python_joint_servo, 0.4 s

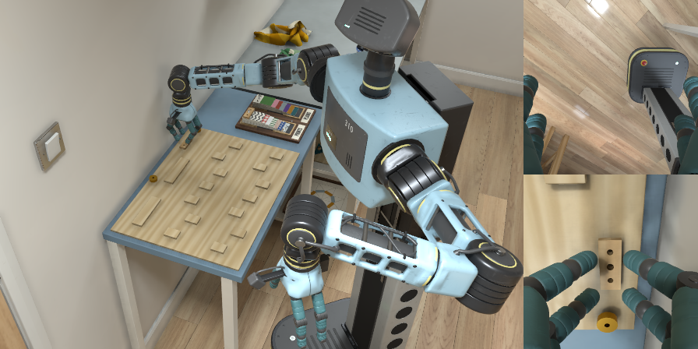R joints -3 55 11 67 55 -82 17, 353 -610 46, 0 0 -100, 75 -66 0, 20, tips 18 -18 131, 19 18 131, -19 18 131, -19 -18 131. L joints 151 79 -131 113 107 -105 122, 384 369 397, 0 0 -100, 0 -100 0, 112, tips 19 66 131, 19 -66 131, -19 -66 131, -19 66 131. Torso joints 790. Base. Camera 676 936 1288, -27 -69 -67, -94 35 2
right.servo_j([-0.048, 0.958, 0.184, 1.167, 0.961, -1.439, 0.289])
right.gripper.move(0.020)
right.move_thumb(0.018, -0.018, 0.131)
right.move_index(0.019, 0.018, 0.131)
right.move_middle(-0.019, 0.018, 0.131)
right.move_ring(-0.019, -0.018, 0.131)
left.servo_j([2.643, 1.386, -2.278, 1.971, 1.870, -1.829, 2.129])
left.gripper.move(0.112)
left.move_thumb(0.019, 0.066, 0.131)
left.move_index(0.019, -0.066, 0.131)
left.move_middle(-0.019, -0.066, 0.131)
left.move_ring(-0.019, 0.066, 0.131)
torso.move(0.790)
base.move(0.000, 0.000, 0.000)

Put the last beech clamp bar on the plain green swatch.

right.servo_j([-0.022, 0.929, 0.151, 1.118, 0.936, -1.390, 0.271])
right.gripper.move(0.018)
right.move_thumb(0.019, -0.016, 0.131)
right.move_index(0.019, 0.015, 0.131)
right.move_middle(-0.019, 0.015, 0.131)
right.move_ring(-0.019, -0.016, 0.131)
